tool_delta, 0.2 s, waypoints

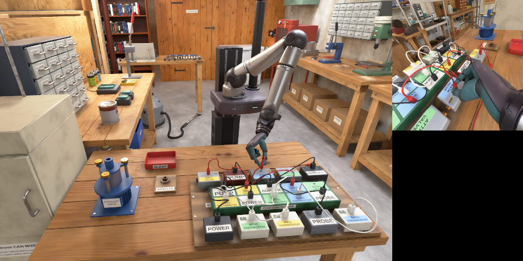R 272 575 824, 21 72 -66, -94 -3 -33, 2, tips 15 35 124, 16 60 125, 6 44 65, -10 42 57, -22 41 52. Base. Camera 670, -1 45 89, 100 1 0

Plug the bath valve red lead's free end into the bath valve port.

R494500506500500500498t501506498i501495498m500500500r500500500l501499501 B500500500
